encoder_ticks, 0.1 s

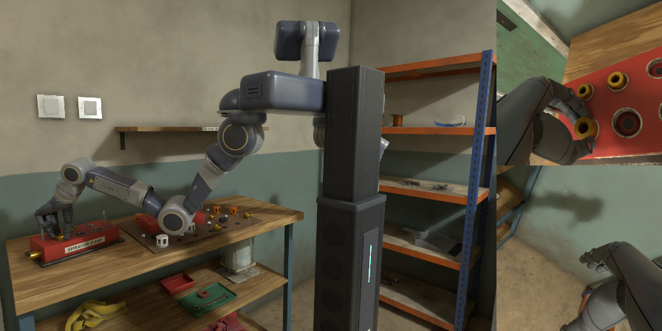R joints 95 50 -17 69 52 -104 -64, 231 -662 114, 0 0 -100, 100 0 0, 96, tips 15 -12 123, 21 106 124, 4 106 125, -13 107 122, -28 104 102. L joints 32 45 17 69 -1 -77 -18, 534 558 70, 0 0 -100, -87 -50 0, 23, tips 16 -26 125, 24 -64 126, 6 -64 125, -10 -43 56, -22 -41 51. Torso joints 575. Base. Camera -487 698 398, 74 -66 -13, -67 -74 0
3132,2617,1853,2834,2639,862,1325,96,15,-12,123,21,106,124,4,106,125,-13,107,122,-28,104,102,2410,2554,2239,2834,2037,1175,1847,23,16,-26,125,24,-64,126,6,-64,125,-10,-43,56,-22,-41,51,575,0,0,2048

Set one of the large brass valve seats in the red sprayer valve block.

3132,2618,1853,2834,2639,862,1324,96,15,-12,123,21,106,124,4,106,125,-13,107,122,-28,104,102,2410,2555,2238,2836,2037,1172,1847,10,15,-26,125,24,-63,126,6,-63,125,-10,-43,55,-21,-40,52,575,0,0,2048
